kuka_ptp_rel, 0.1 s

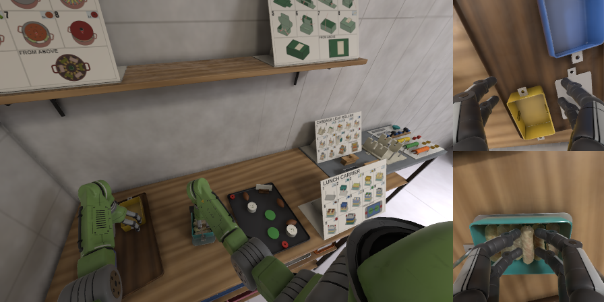R joints -17 9 32 55 140 119 -15, 535 -56 897, 0 0 -100, -99 15 0, 21, tips 18 -19 146, 18 18 146, -18 17 147, -18 -19 147. L joints 10 18 36 46 137 124 28, 591 287 951, 0 0 -100, 16 99 0, 106, tips 18 62 147, 18 -61 147, -18 -61 147, -18 61 147. Torso joints 832. Base. Camera 115 -26 1688, 72 -25 -65, -32 -95 0

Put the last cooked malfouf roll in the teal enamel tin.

R: GRIP(23.7)
R: SET_index({index_x 0.0, index_y 1.7, index_z 0.0})
R: SET_middle({middle_x 0.0, middle_y 2.1, middle_z 0.0})
L: GRIP(106.2)
